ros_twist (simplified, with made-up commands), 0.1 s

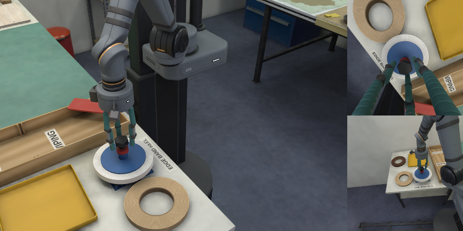R 296 -379 122, 1 0 -100, 24 -97 0, 54. Base. Camera 1052 -700 833, -66 45 -61, 56 83 0

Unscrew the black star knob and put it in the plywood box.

twist: {linear: {x: 0.000, y: 0.000, z: 0.000}, angular: {x: 0.02, y: -0.02, z: -2.03}}
gripper: {position: 0.054}
cmd_vel: {linear: {x: 0.000, y: 0.000}, angular: {z: 0.00}}
